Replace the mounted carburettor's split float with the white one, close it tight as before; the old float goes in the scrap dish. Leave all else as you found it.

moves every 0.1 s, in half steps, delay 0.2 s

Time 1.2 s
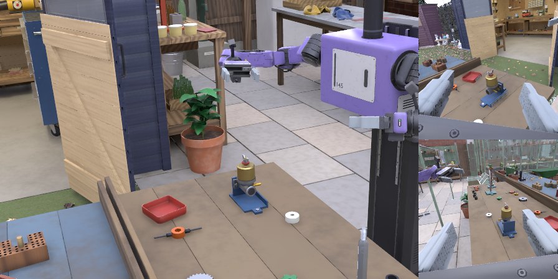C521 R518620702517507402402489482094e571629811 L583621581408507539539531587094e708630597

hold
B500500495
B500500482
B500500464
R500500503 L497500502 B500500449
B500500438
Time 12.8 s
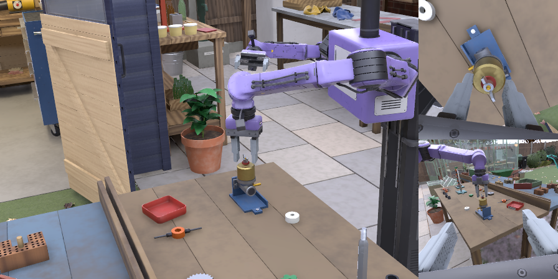C521 R527620742482507402402489517094e614629826 L514656609501600501414500551043e589585578

L502500499500642500500
L502500499501642502500
L500500500501642502500
L500500500500636500500
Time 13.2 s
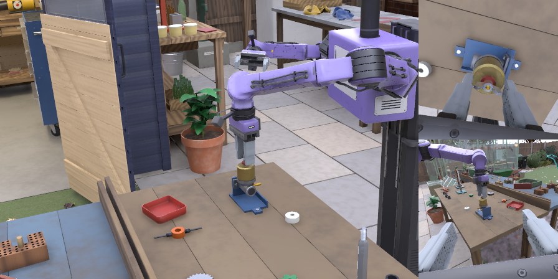C521 R527620742482507402402489517094e614629826 L514656609501600500479500598043e589584578

L500500500500598500500
hold
hold
L500498500500504500460
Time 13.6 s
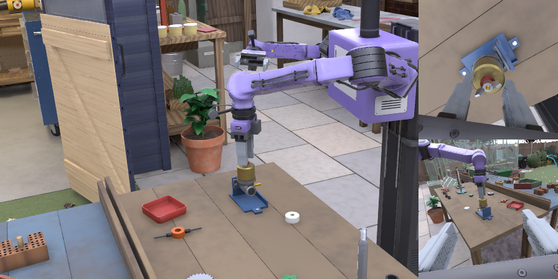C521 R527620742482507402402489517094e614629826 L514656609500600500547500588043e589583578

L500498500500502500460
L500498500500500500469
hold
L500500500500492500500
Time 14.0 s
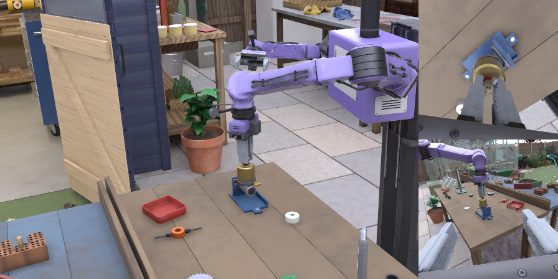C521 R527620742482507402402489517094e614629826 L514656609500600500551500586012e589583578

L500498500500454500500
L500498500500410500500
L500498500500376500500
L500498500500364500500
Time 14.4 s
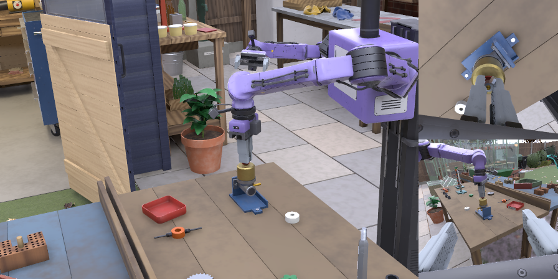C521 R527620742482507402402489517094e614629826 L514656609500600500539500592012e589583578

L500498500500360500500
L500498500500358500500
L500498500500356500500
L500496500500356500500
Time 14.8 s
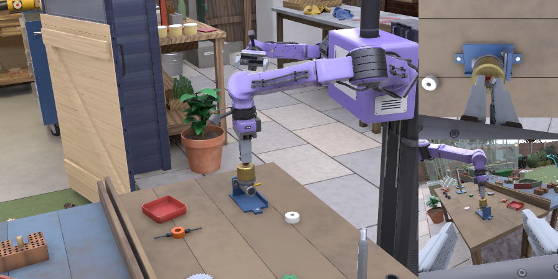C521 R527620742482507402402489517094e614629826 L514656609500600500464500593012e590584578

L500496500500356500500
L500496500500356500500
L500496500500356500500e501512494
L500496500500358500500
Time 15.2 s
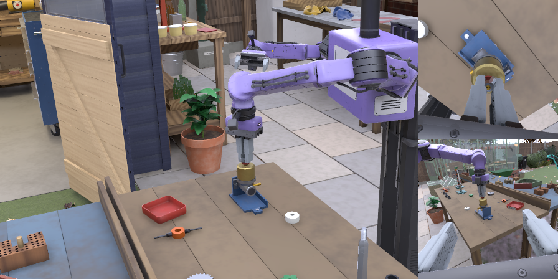C521 R527620742482507402402489517094e614629826 L514656609500600501407500536012e590585577

L500496500500358500500
L500496500500364500500
L500496500500402500500
L500496500500446500500
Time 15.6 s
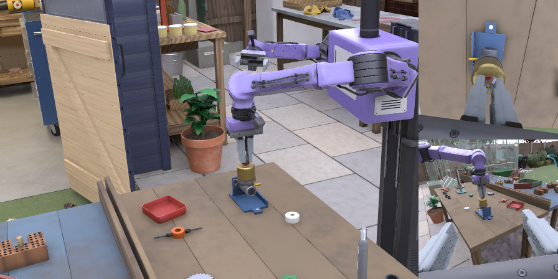C521 R527620742482507402402489517094e614629826 L514656609500600501410500456012e590587576

hold
hold
hold
hold
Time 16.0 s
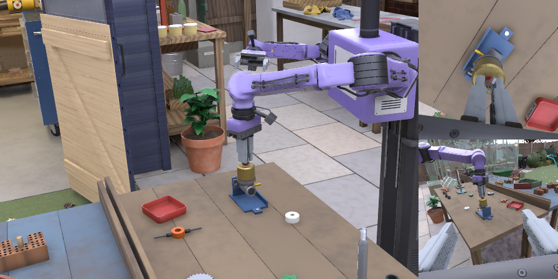C521 R527620742482507402402489517094e614629826 L513656609500600500429500429012e590587576

L502496499500500500531
hold
L503498500
hold
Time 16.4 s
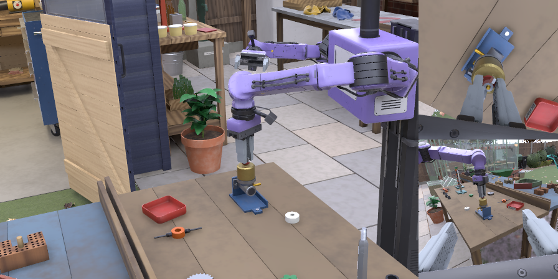C521 R527620742482507402402489517094e614629826 L513656609499600500429500429043e590587576

L500500500500526500500
L500500500500568500500
L500500500500610500500
L500502500500632500500
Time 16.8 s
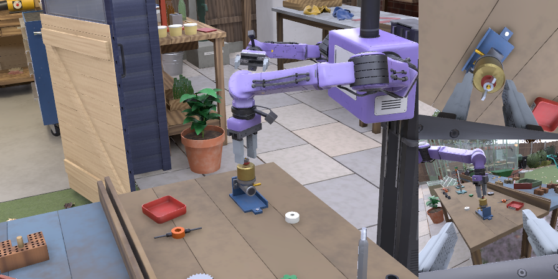C521 R527620742482507402402489517094e614629826 L514656609500600501424500434043e590587576

L500502500500640500500
L500502500500642500500
L500500500500642500500
L500500500500642500500
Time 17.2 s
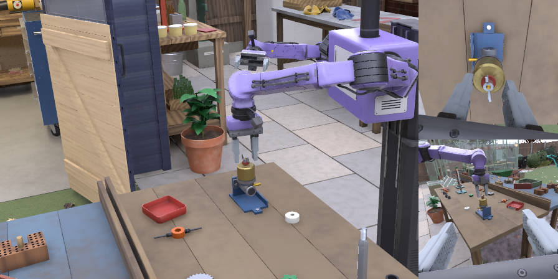C521 R527620742482507402402489517094e614629826 L514656609500600501400500502043e590586577

L500500500500644500500
L500500500500644500500
L500500500500644500500
L500500500500642500500
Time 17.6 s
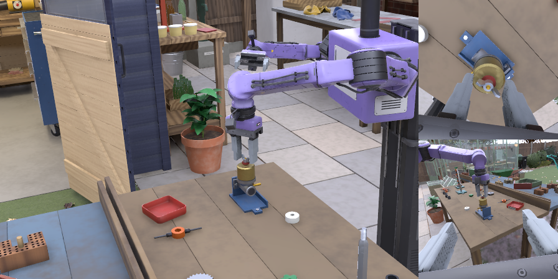C521 R527620742482507402402489517094e614629826 L514656609501600500434500575043e589585578

L502500499500642500500
L502502499500642500500
L502502499500618500500
L500500500500576500500
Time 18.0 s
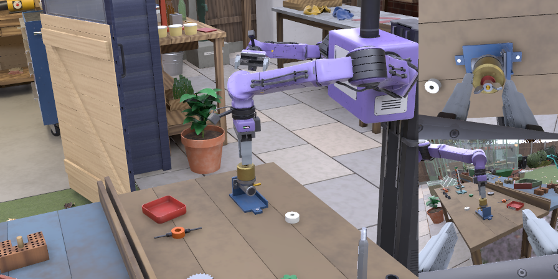C521 R527620742482507402402489517094e614629826 L514656609501600500510500600043e589584578

hold
hold
L500500500500502500460
L500500500500500500460
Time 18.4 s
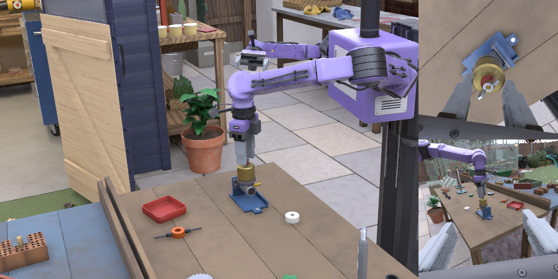C521 R527620742482507402402489517094e614629826 L514656609500600499551500586043e589583578

L500500500500498500465
hold
L501500502500474500500
L501500502500432500500
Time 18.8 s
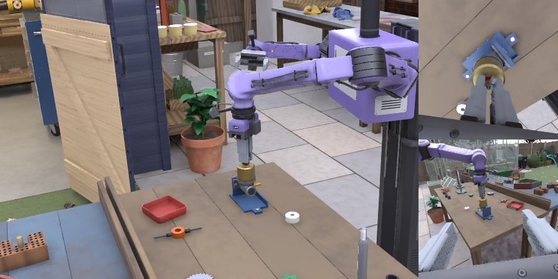C521 R527620742482507402402489517094e614629826 L514656609500600499551500586012e589583578

L501500502500392500500
L501500502500368500500
L501500502500360500500
L501500502500358500500
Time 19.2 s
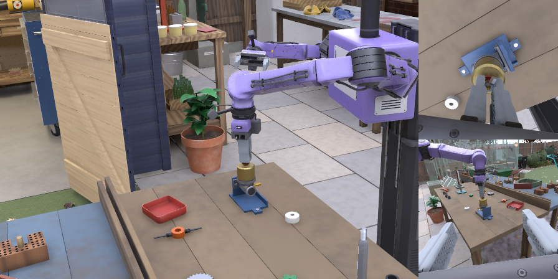C521 R527620742482507402402489517094e614629826 L514656609501600500513500599012e589584578

L501500502500358500500
L501500502500356500500
L500500500500356500500
L500500500500356500500
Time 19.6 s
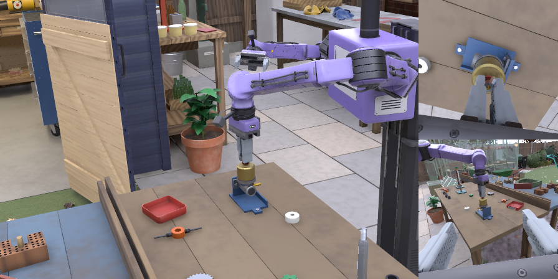C521 R527620742482507402402489517094e614629826 L514656609501600500437500577012e589585578

L500500500500358500500
L500500500500358500500
L500500500500358500500
L500500500500356500500
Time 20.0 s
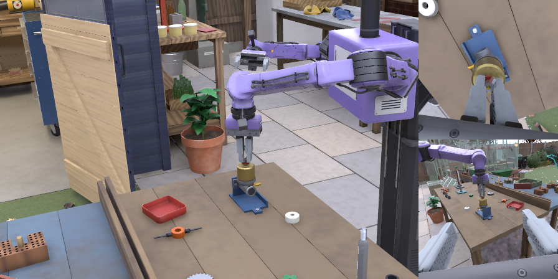C521 R527620742482507402402489517094e614629826 L514656609500600501400500506012e590586577

L500500500500380500531
L500500500500424500500
hold
hold
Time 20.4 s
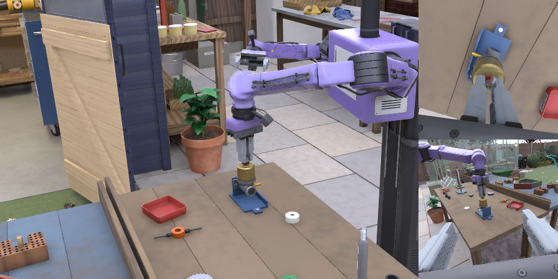C521 R527620742482507402402489517094e614629826 L514656609500600501423500436030e590586577

L500500500500522500500
L500500500500568500500
L500500500500610500500
L500498500500634500500
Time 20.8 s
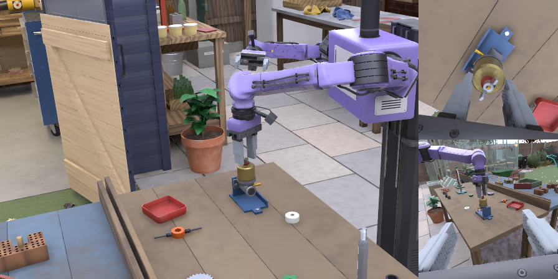C521 R527620742482507402402489517094e614629826 L514656609500600501425500434043e590586577

L501500502500640500500
L500500500500642500500
L500500500500642500500
L500500500500644500500
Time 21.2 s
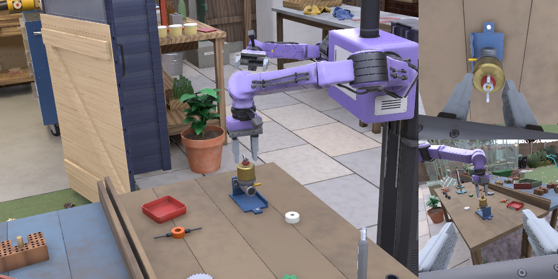C521 R527620742482507402402489517094e614629826 L514656609500600501400500502043e590585577

L500500500500644500500
L500500500500644500500
L502500499500642500500
L502500499500642500500
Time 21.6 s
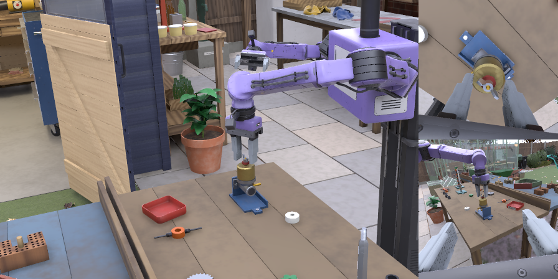C521 R527620742482507402402489517094e614629826 L514656609501600500434500575043e589584578

L502500499500642500500
L500498500500644500500
L500500500500618500500
L500500500500574500500
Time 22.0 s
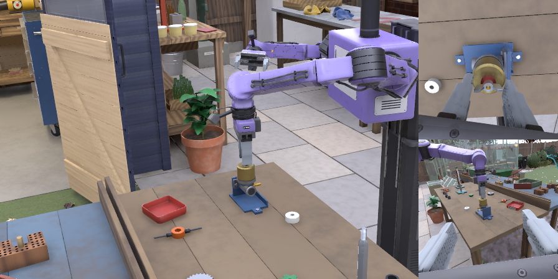C521 R527620742482507402402489517094e614629826 L514656609501600500510500599043e589583578

hold
hold
L500500500500502500460
L500500500500500500460
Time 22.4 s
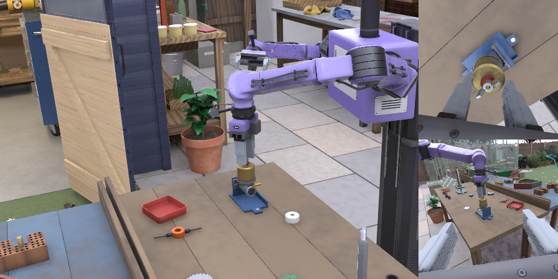C521 R527620742482507402402489517094e614629826 L514656609501600499550500586043e589583578

L500500500500500500469
hold
L500498500500476500500
L501498502500432500500
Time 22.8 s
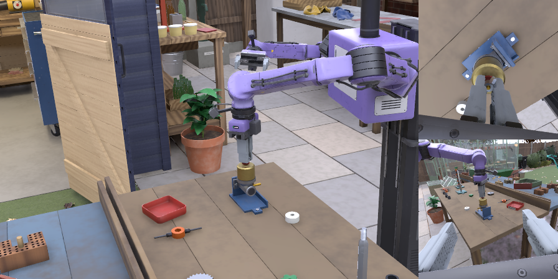C521 R527620742482507402402489517094e614629826 L514656609501600499551500586012e589583578

L501498502500392500500
L501498502500368500500
L500498500500360500500
L500498500500358500500
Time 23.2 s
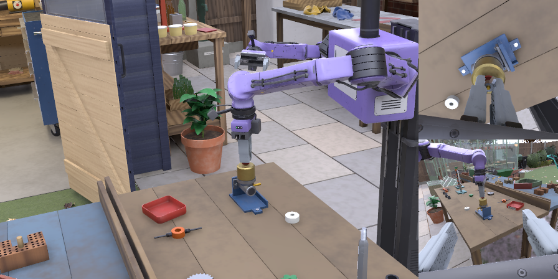C521 R527620742482507402402489517094e614629826 L514656609501600500513500599012e589584578

L500496500500356500500
L500496500500356500500
L500496500500356500500
L500496500500358500500
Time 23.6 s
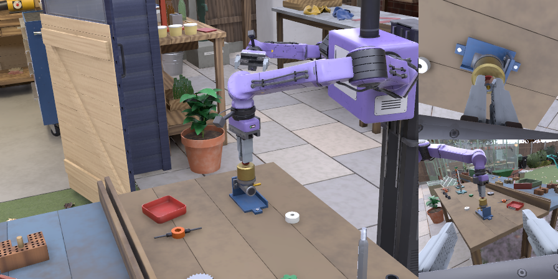C521 R527620742482507402402489517094e614629826 L514656609501600501437500577012e590584578

L500496500500358500500
L500496500500356500500
L500496500500356500500
L500494500500356500500
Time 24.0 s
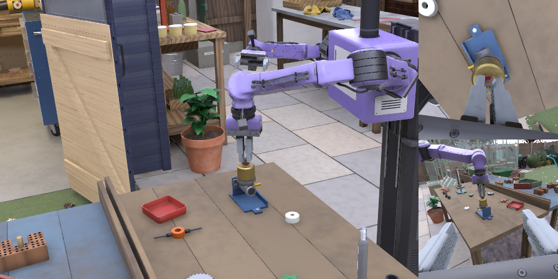C521 R527620742482507402402489517094e614629826 L514656609500600501400500506012e590585577

L500494500500382500500
L500494500500426500500
hold
hold
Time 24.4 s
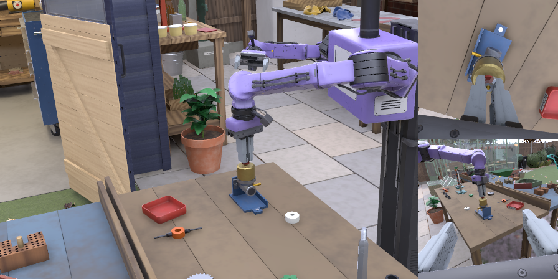C521 R527620742482507402402489517094e614629826 L514656609499600501423500436012e590586577

hold
hold
L500494500500500500531
hold
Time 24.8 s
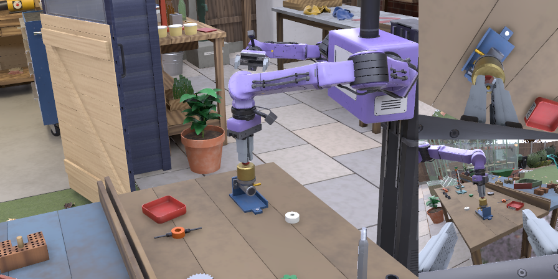C521 R527620742482507402402489517094e614629826 L514656609499600501429500430012e590586577

L503496500
L503502500
L502504499499506498500
L500502500499544498500
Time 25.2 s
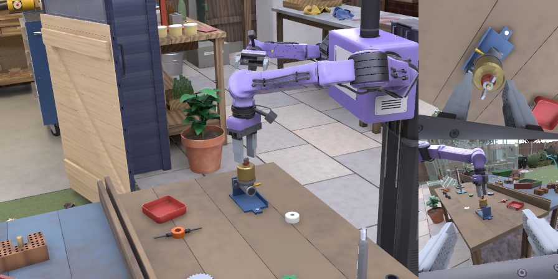C521 R527620742482507402402489517094e614629826 L514655609499600501429500430043e590586577

L500502500500590500500
L501500502500624500500
L502500499500638500500
L502500499500642500500
